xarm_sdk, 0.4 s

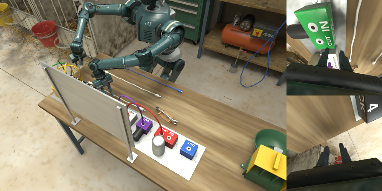R 556 -236 914, 0 -43 -90, 100 1 -1, 30. L 555 182 914, 1 43 -90, -100 4 1, 30. Base. Camera 862 1020 1889, -36 -54 -76, -78 62 -6
right.set_servo_cartesian([556.0, -235.9, 914.5, -179.6, 25.3, 90.4])
right.set_gripper_position(234)
left.set_servo_cartesian([554.6, 181.8, 914.4, 179.6, 25.5, -92.6])
left.set_gripper_position(234)
base.move(0.0, 0.0, 0.0)

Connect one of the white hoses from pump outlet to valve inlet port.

right.set_servo_cartesian([555.3, -234.7, 915.7, -179.7, 25.4, 90.4])
left.set_servo_cartesian([554.1, 182.6, 914.7, 179.7, 25.4, -92.5])
base.move(-22.1, -4.6, 10.6)
